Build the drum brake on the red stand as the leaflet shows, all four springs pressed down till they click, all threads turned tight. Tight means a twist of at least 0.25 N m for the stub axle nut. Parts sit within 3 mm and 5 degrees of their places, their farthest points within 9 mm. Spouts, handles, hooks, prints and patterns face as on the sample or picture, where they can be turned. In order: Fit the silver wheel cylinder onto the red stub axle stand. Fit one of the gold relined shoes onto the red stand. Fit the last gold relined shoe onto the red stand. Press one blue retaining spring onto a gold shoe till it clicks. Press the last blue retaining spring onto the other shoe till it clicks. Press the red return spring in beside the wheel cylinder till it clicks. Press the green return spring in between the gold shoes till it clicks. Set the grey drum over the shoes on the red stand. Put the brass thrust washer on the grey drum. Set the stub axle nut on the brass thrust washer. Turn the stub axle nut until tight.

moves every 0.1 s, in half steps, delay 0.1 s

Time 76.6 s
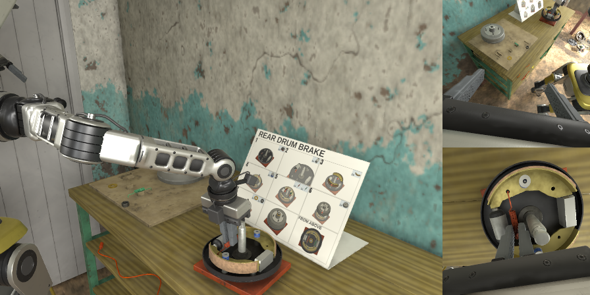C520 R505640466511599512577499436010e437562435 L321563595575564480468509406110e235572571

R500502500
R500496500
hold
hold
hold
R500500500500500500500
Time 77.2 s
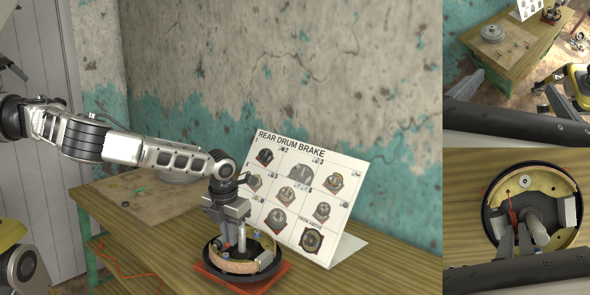C520 R505640466510599512577499436010e437561435 L321563595574564480467509406110e236572571

hold
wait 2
R500500500500500500510
R500498500500500500505
R505496497
R500486502
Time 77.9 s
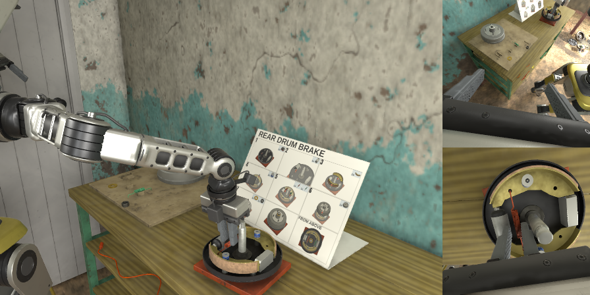C520 R505640466510599512577499436015e436561435 L321563595574564480468509406110e236572571

R494470509
R474464535502502500500
R451470563502504498500
R440478579502504498500e485476493
R439486585502504498500e491484496
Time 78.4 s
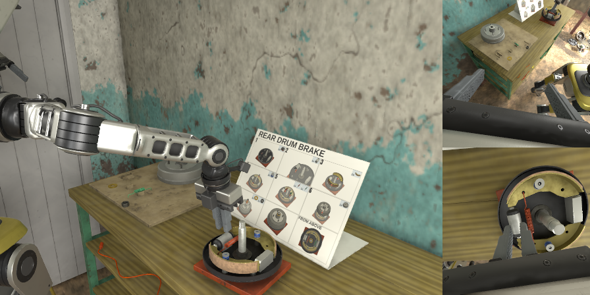C520 R498632476512599512576499435015e433555433 L321563595574564480467509406110e236572571

R439494585502506498500
R439496585503506497500
R439498585505504497500
R437500584504504499523e521500517
R437502584502506498500e528502522
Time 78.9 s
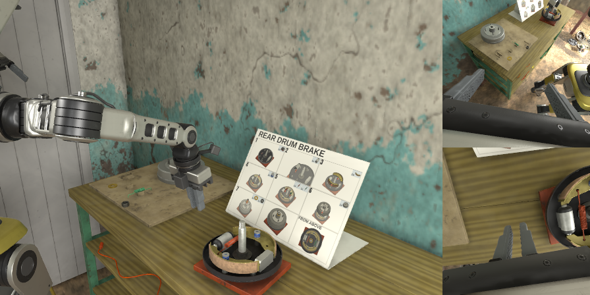C520 R480631499515598515573499431015e436551436 L321563595574564480467509406110e236572571

R439502585502506498500e536506530
R439502585502506498500e543512538
R439502585505506497500e547516547
R439504583505506497500e550520554
R439504585e555526567
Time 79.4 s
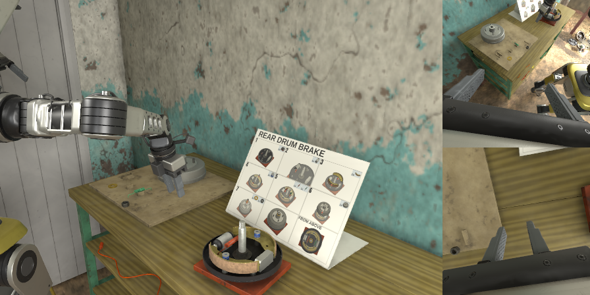C520 R463631522518597516569499428038e447554447 L321563595574564480467509406110e236572571

R439506585502504498500e556530580
R439506585503506497500e554534590
R439508583503506497500
R439508585504506499500
R439510583502506498500
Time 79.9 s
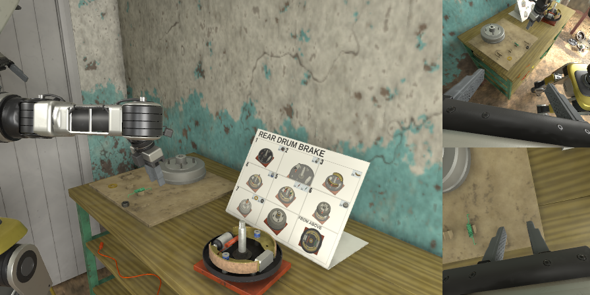C520 R446633545521596518566499425038e461564473 L321563595574564480468509406110e236572571

R437510582503506497500
R443512576
R451512565502504498500
R468514544
R482514525
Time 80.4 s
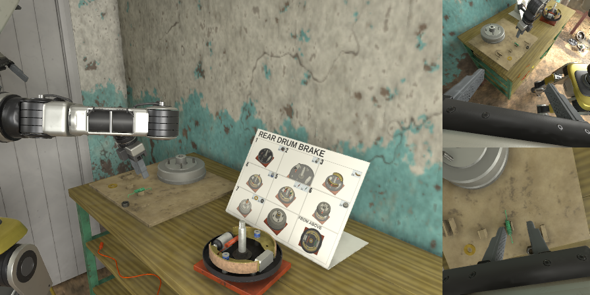C520 R431636565524595519562500422038e462573501 L321563595574564480468509406110e236572571

R494510509502500500500
R498504502
hold
hold
R500524500500500500490
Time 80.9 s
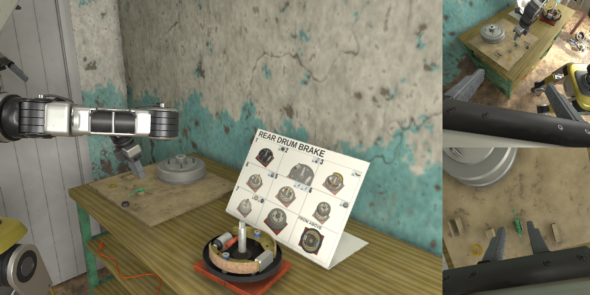C520 R429638567524595519562500422038e462573502 L321563595574564480467509406110e236572571

R500548500
R500550500
R500540500
R500530500
R500520500
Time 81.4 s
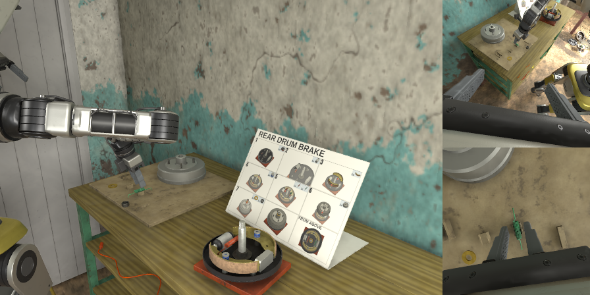C520 R429648567524595519562500422028e461577504 L321563595574564480467509406110e236572571

R500510500
hold
hold
R500500500500500500472
hold
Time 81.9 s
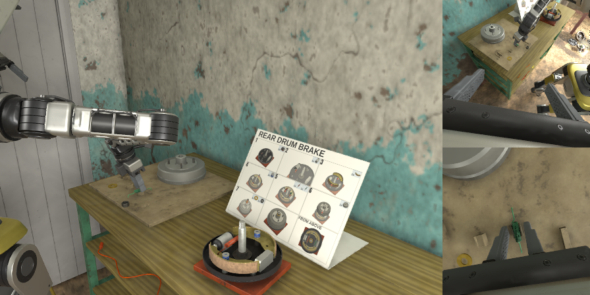C520 R429650567524595519562500422019e461577504 L321563595574564480467509406110e236572571

hold
hold
R500498500
R500488500
R500476500
R500464500
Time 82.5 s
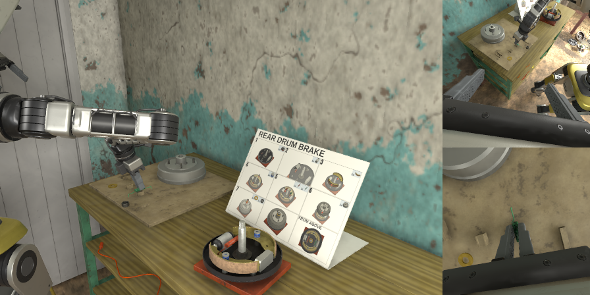C520 R429648567524595519562500422010e462577504 L321563595574564480467509406110e236572571

R500456500
R500462500e503482497
R500474500
R500486500
hold
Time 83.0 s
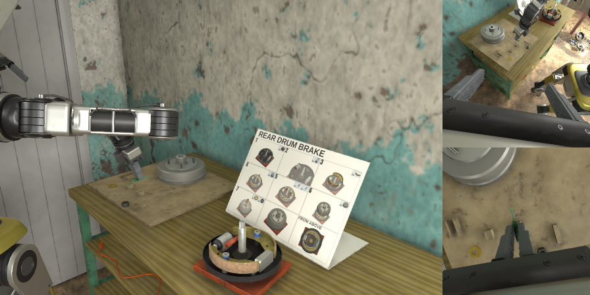C520 R429639567524595519562500422010e462573503 L321563595574564480467509406110e236572571

hold
hold
R505486495
R514470485
R533460460500498500500
R550458437500496500500
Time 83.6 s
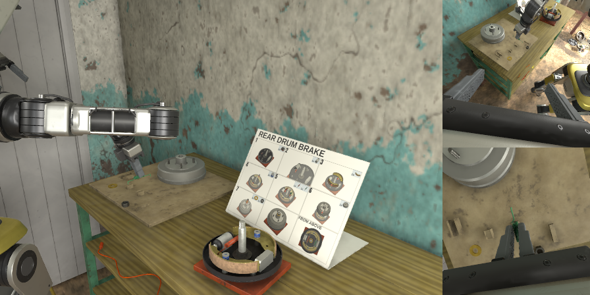C520 R431635564524595519562500422010e463570495 L321563595574564480467509406110e236572571

R559462427500496500500
R561466425500496500500
R564470424498496500500
R564472422498496500500e459472387
R564474422500496500500e448478390
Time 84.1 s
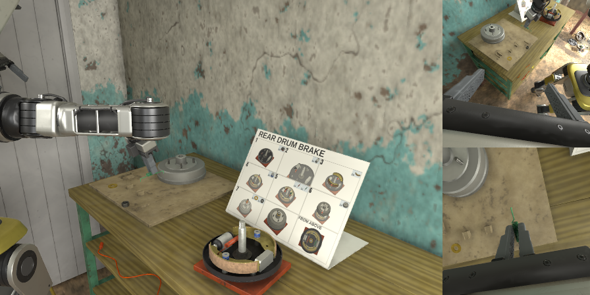C520 R448625544523595520565500424010e457561463 L321563595574564480467509406110e236572571

R564476422e442482401
R564476422500496500500
R564478422
R566478422498496498500
R566480422498496498500
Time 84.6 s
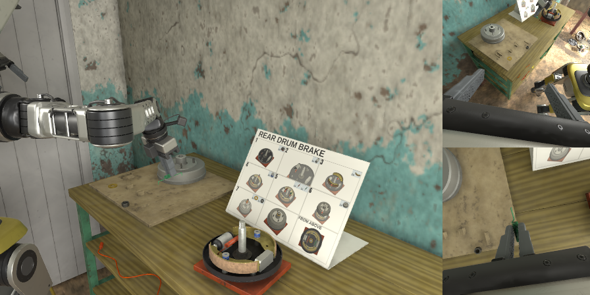C520 R466619523522595521567501426010e441556439 L321563595574564480467509406110e236572571

R564482422498496500500e450498456
R564482422500496500500e457508464
R566484422500496500500e465510472
R565486420500496500500
R565488420498496500500
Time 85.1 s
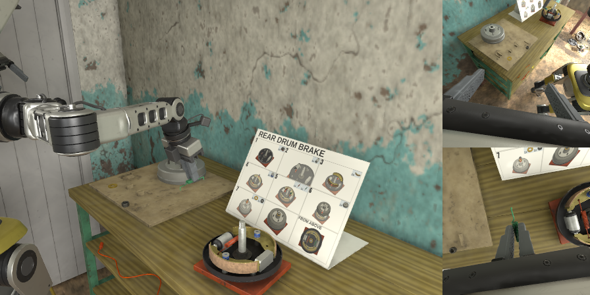C520 R484614502522595522570501429010e430557430 L321563595574564480467509406110e236572571

R566490420498496500500
R566494420500496500500
R565496420500496498500e504514501
R565500420498496498500e509516504
R566506422498496500500e516518510
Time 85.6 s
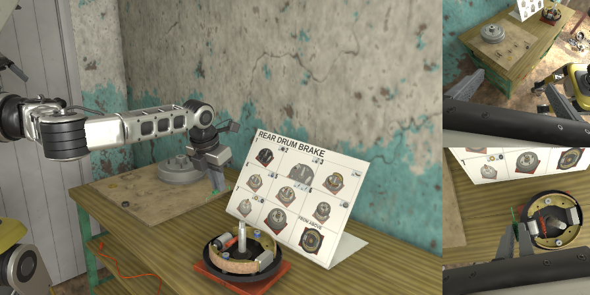C520 R502612480521595523573500431010e430559430 L321563595574564480467509406110e236572571

R566514422498496500500
R563526426498496500500
R553548434500496500500
R544568446
R530574468498498498500
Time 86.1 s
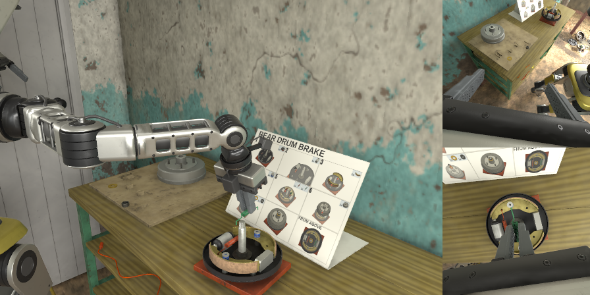C520 R519620460519595524575501434010e438566436 L321563595574564480467509406110e236572571

R513570486498496498500
R503552495
R500532500
R500516502
hold
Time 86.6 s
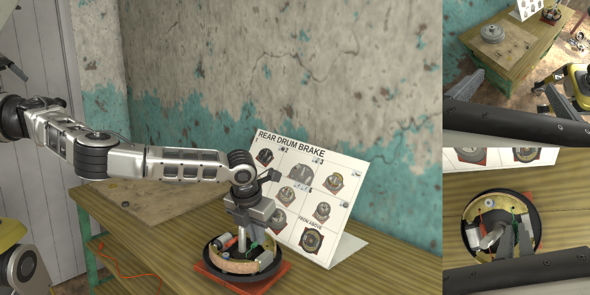C520 R522634457520595524577500436010e439571437 L321563595574564480467509406110e236572571

hold
hold
R500504498e500510500
R502510498500502502500
R502514500
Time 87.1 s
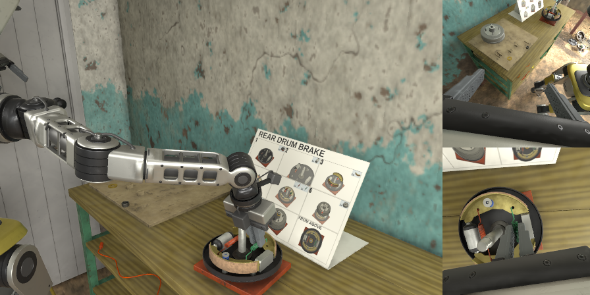C520 R522636457520595523576500435010e440573438 L321563595574564480467509406110e236573571

R500516502
R498516500
R500518498
R500522498
R500526498
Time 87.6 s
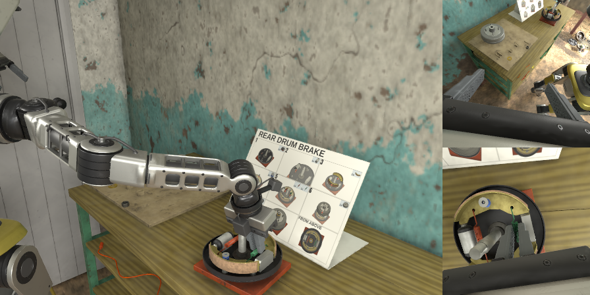C520 R521640457519595523576501435010e440575439 L321563595574564480467509406110e236573571

R502534498
R502544498
R502546498
R502542498
R502526498
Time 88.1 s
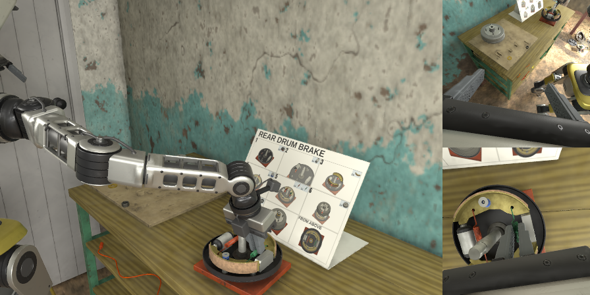C520 R521640457521595524576500435010e440575439 L320563595575563480468509406110e236573571

R502510498
R502502498
R502498498
R502496498
hold
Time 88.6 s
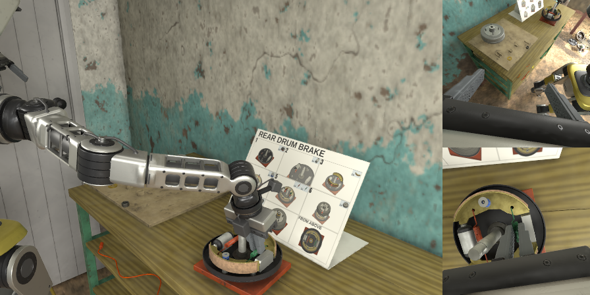C520 R522640457519595524576501435010e440574438 L321563595574564480467509406110e236573571

hold
R500500500500500500500
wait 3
R500500500500500500510
R500500500500500500507
hold
hold
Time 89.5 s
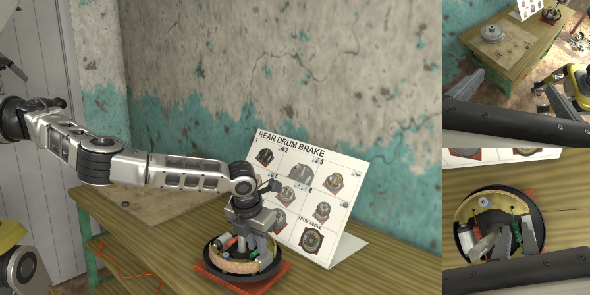C520 R522640457519595524576501435017e440574438 L321563595574564480467509406110e236573571

R500492500
R500474498498500498500
R500450500
R499422506500502498500
R494408519505500497500
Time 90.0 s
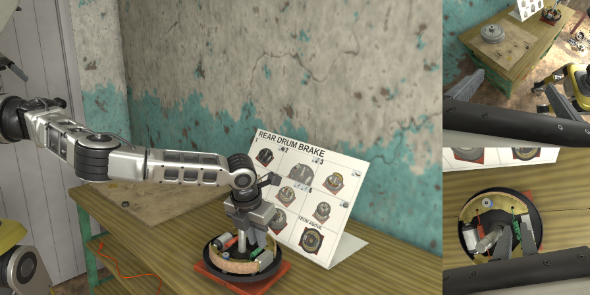C520 R522631457520595523576500435017e439569437 L321563595574564480467509406110e236573571

R488408536505500497500e481468486
R480418553505500497500
R474436572505500495500
R467454585505500495500
R464468592505500497500
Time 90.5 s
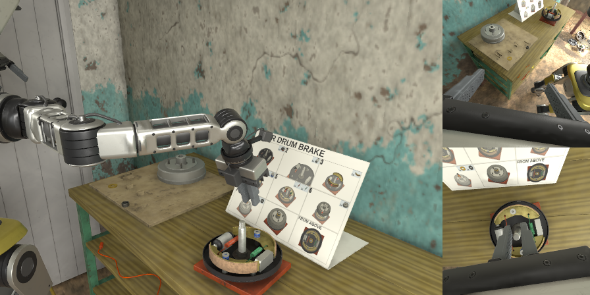C520 R516610471524593527576499435017e434560433 L321563595574564480467509406110e236573571

R463478594505500497500
R464486599507500497500e505494505
R462494598507498497500e510502508
R462498598505498495500
R462502598505500495500
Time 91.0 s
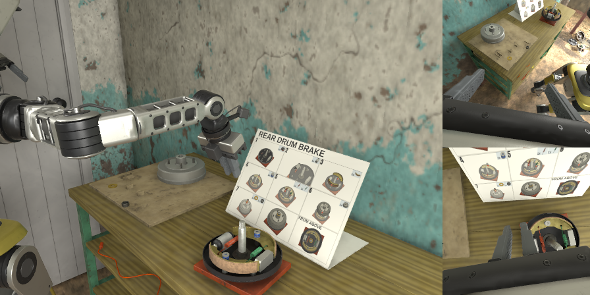C520 R506605497527591532576500435017e436558434 L321563595574564480467509406110e236573571

R462504598505500497500
R462508598505500497540
R462510598505500497540e534500532
R463510596507500497531e539508539
R465512597507500495500e540508543
